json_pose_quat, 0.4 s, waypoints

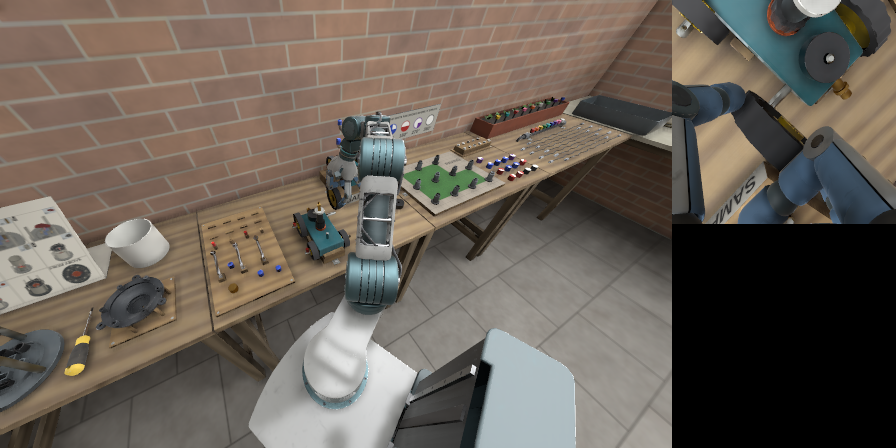R 392 -457 1004, 18 20 -96, 89 -45 7, 92, tips 0 -55 158, -23 0 98, 0 56 158, -126 0 136. Base. Head -54 46. Camera -14 98 1557, 40 -56 -72, -81 -59 0
{"arm": {"position": [0.392, -0.457, 1.004], "rotation": [0.038, -0.842, -0.522, -0.130], "gripper": 0.092, "thumb": [0.000, -0.055, 0.158], "index": [-0.023, 0.000, 0.098], "middle": [0.000, 0.056, 0.158], "ring": [-0.126, 0.000, 0.136]}, "base": [0.000, 0.000, 0.000], "head": [-0.946, 0.810]}

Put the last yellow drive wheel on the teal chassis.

{"arm": {"position": [0.377, -0.478, 0.925], "rotation": [0.067, -0.846, -0.517, -0.110], "gripper": 0.077, "thumb": [0.000, -0.043, 0.156], "middle": [0.000, 0.036, 0.155], "ring": [-0.126, 0.000, 0.135]}}
